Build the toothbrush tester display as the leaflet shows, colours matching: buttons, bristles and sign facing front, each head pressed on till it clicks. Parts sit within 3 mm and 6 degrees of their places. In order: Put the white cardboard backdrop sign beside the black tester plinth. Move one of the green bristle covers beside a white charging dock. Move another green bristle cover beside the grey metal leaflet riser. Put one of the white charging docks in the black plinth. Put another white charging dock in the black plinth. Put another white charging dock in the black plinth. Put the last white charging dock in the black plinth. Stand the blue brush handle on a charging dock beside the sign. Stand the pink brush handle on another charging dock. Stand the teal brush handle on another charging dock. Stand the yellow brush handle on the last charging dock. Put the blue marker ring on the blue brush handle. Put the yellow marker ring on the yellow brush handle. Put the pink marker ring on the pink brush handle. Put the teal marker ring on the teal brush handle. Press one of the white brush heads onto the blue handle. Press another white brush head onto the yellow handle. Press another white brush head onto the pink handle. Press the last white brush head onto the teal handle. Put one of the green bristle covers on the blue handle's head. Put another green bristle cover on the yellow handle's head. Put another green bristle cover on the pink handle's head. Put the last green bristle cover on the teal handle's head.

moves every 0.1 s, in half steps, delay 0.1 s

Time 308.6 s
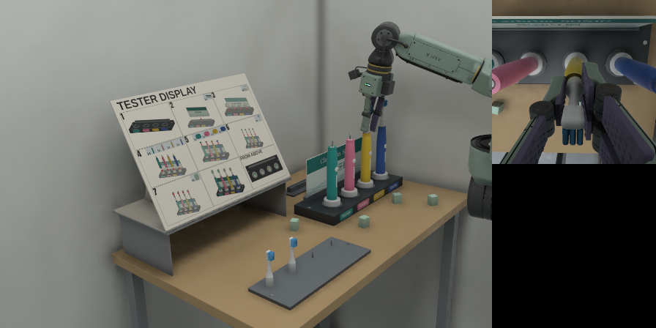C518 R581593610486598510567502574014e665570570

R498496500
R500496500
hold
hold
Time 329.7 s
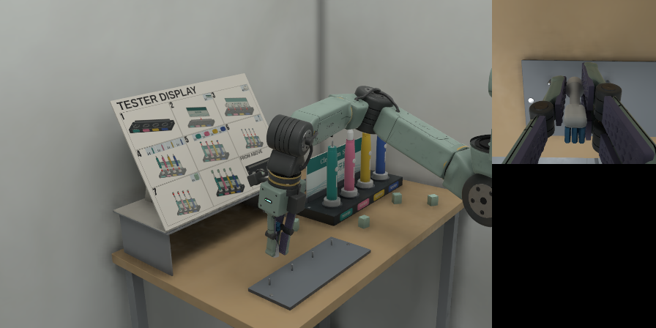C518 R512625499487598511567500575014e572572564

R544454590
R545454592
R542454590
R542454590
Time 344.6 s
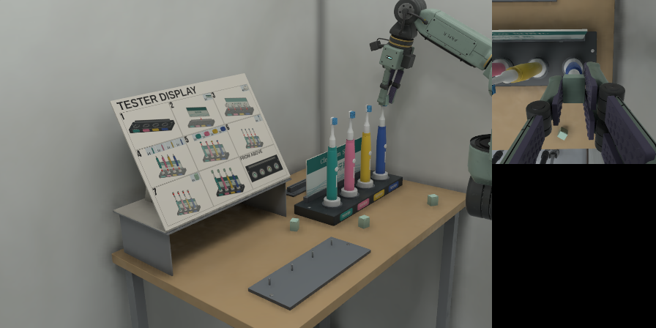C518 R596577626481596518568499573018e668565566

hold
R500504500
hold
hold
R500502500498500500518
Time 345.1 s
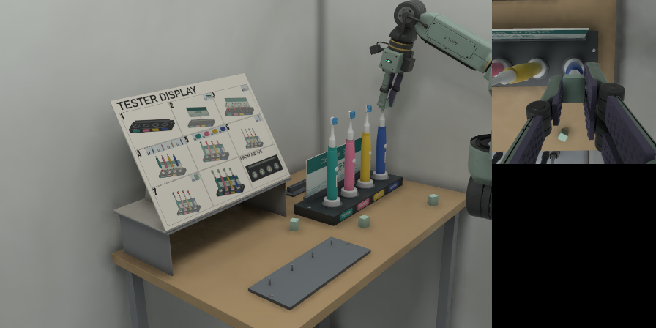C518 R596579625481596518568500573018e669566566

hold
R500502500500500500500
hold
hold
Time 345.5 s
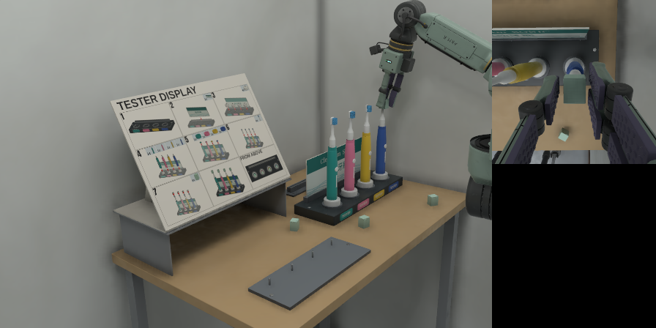C518 R596580625481597518568500573035e669566566

hold
R500496500
R500478500
R502462498500498500500
R511458487500488500500
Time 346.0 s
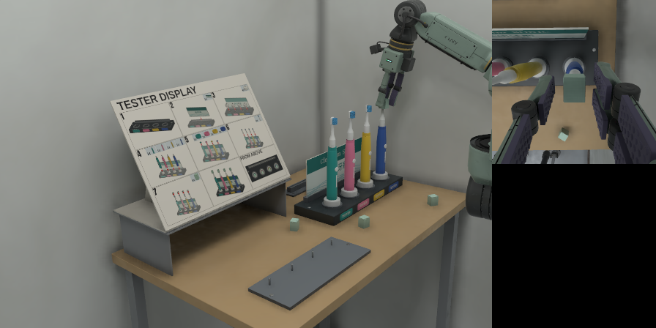C518 R596578625481596518568500573036e668566566

R521466473500476500500
R530486464500468500500
R534502458500464500500
R536514458500462500500e543520480
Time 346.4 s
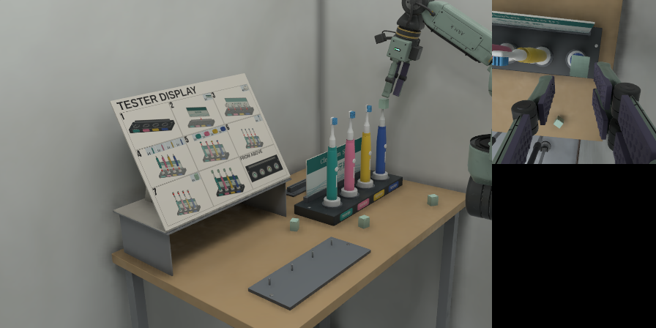C518 R600571621478596515557500582036e670564564

R538516456498460500500e545510472
R538516456498460500500e544502466
R536516456498462500500e542500462
R536518456498462498500e540502462
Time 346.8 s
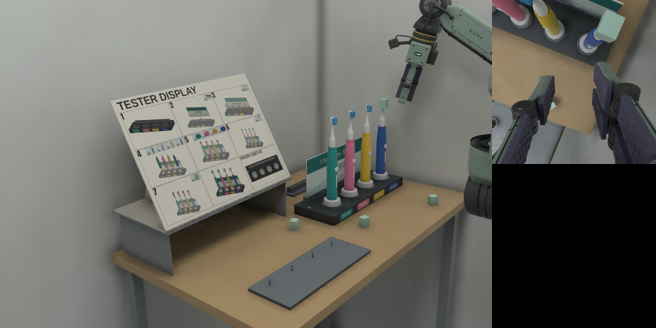C518 R607574612475596509532500595036e679567559

R536516456498462498500e536502464
R538520456498460500500e536506464
R538526456500460500500e536508462
R536534456500460500500e536512462
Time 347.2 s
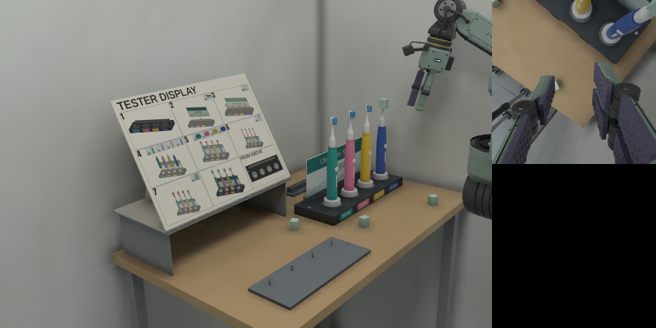C518 R615578602474597501505500600036e687568551

R536546458498462500500e538512458
R532568462498466500500e540528462
R528590469498472500500e540528458
R517602479500482498500e532534468
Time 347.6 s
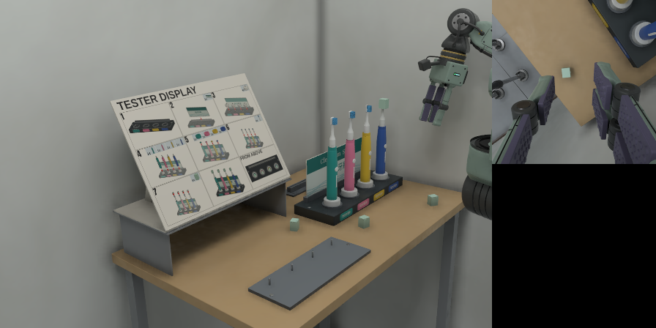C518 R622588594474597495478500598036e695571542

R509610490e527546481
R502612498500498500500e524560491
R500610500e520560493
R500602500e516552493
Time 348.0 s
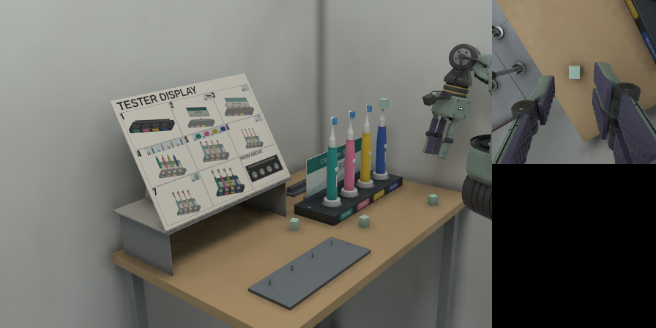C518 R624610591475597492470500595036e702581537

R500592500
R502566500
R502546500
R500522500
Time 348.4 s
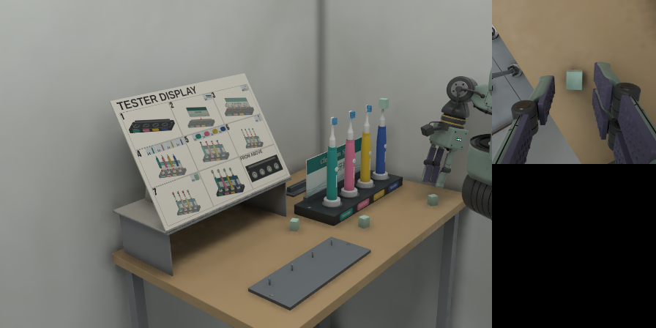C518 R624629591475597492470500595036e704591536

hold
hold
hold
R500520500
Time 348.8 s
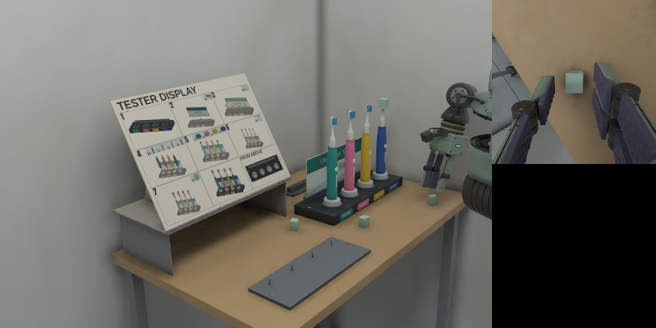C518 R624632591475597492470500595036e704592536

R500542500500502500500
R498548500
R500534500
R500516500
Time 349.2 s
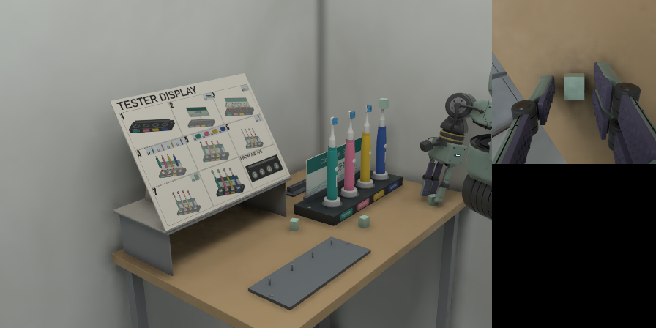C518 R624639591475597492471500596036e705595536

hold
hold
R500500500500500500464
hold
hold
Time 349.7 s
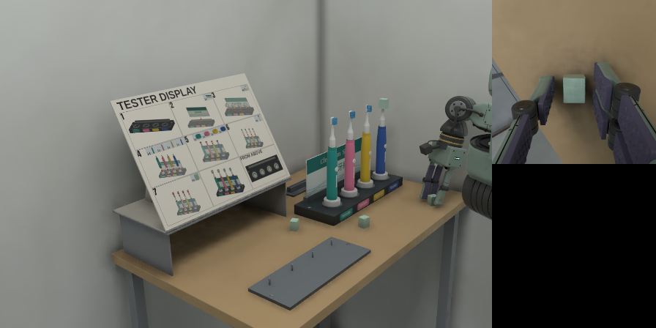C518 R624640591475597493471500596034e705597536

hold
hold
hold
hold
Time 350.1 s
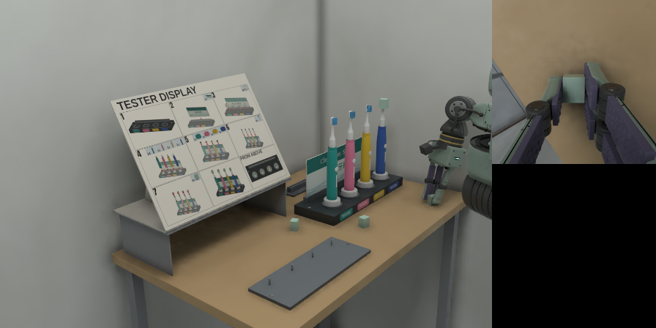C518 R624641591475597493471500596018e705597536

hold
hold
Re498530506
hold
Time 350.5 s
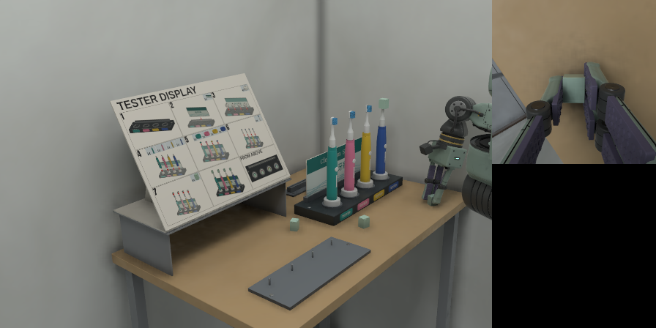C518 R624640591475597493471500596018e705597536

Re489576519
R500500500e483588523
Re479586521
Re477568519
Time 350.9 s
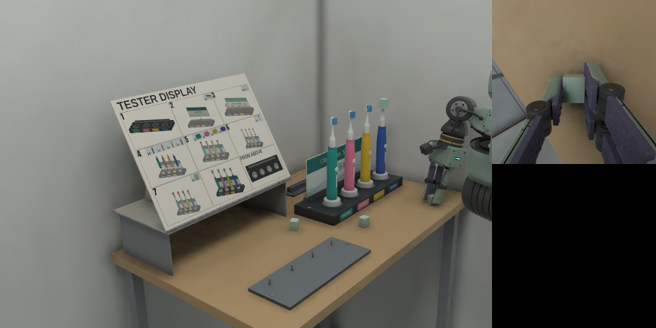C518 R624640591475597493471500596018e703610538

R500498500e475566519
R498478500e481532521
R496452502500502500500
R488422503500510500500
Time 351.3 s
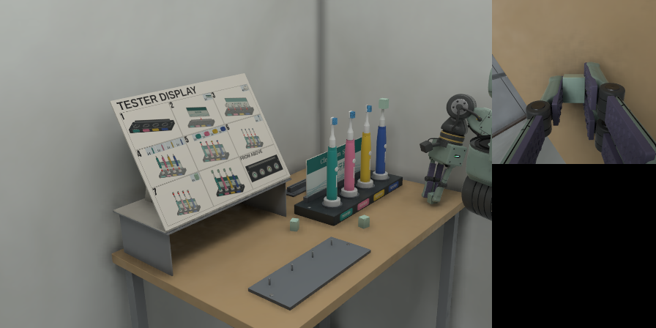C518 R624638591475597493471500596018e699622542

R478402507502516504500
R467394512504524506500
R459398514504530508500
R453408514506536508500
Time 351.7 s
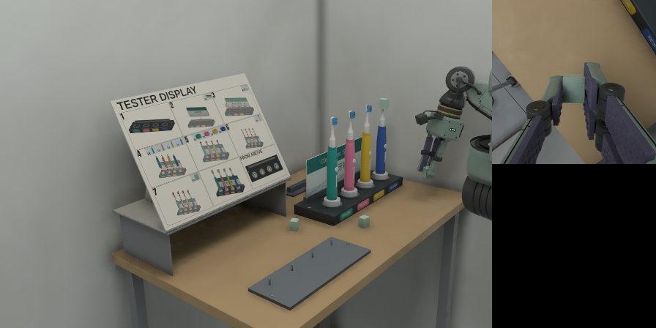C518 R619618593472596498484497599018e697610548

R449416517508538508500
R449424517508538506500
R449426519508538506500
R451428518508538506500
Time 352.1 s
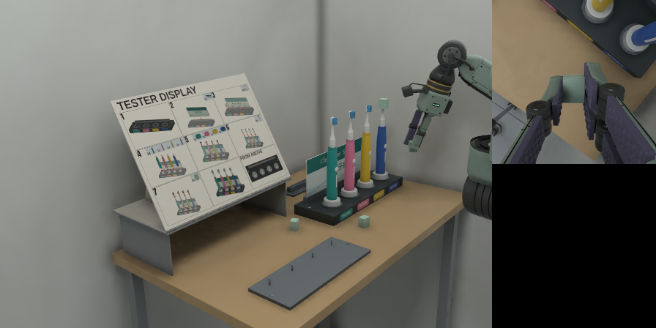C518 R609601596470595511511492599018e694595553

R451430516510538506500
R451426516510538506500
R451428516510538506500
R453430518510536504500
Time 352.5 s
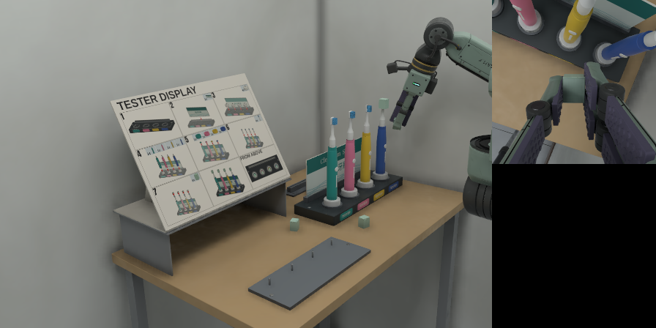C518 R599586600472593525537487592018e688580556

R453430516510536504500
R455438516510536502500e450432508
R461450514510532502500e449460521
R473474511508524502500e459488526
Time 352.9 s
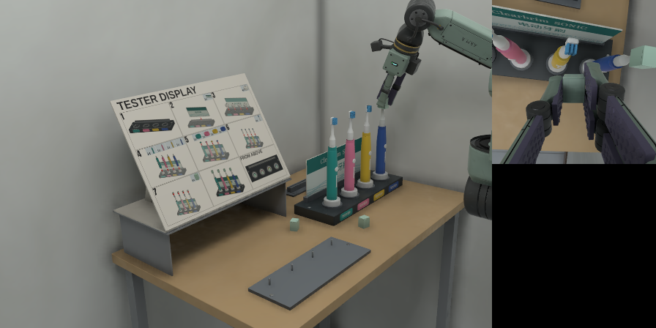C518 R589572603479590537560482578018e678564558

R480494507504516500500e473504523
R490504502502506500500e489506513
Re496504504
hold
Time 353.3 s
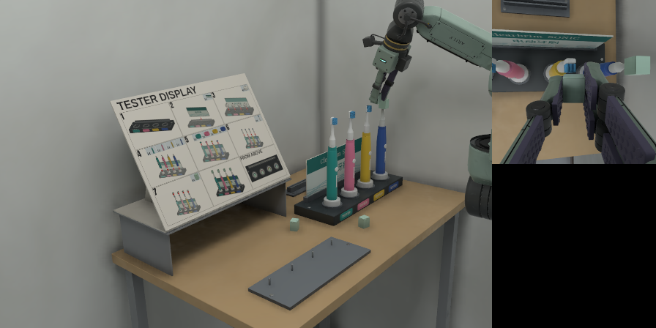C518 R586571605482589542567480572018e672563562

R502500500500500500500
R500500502
R492502504502502500500
R482506507502504500500
R480510509
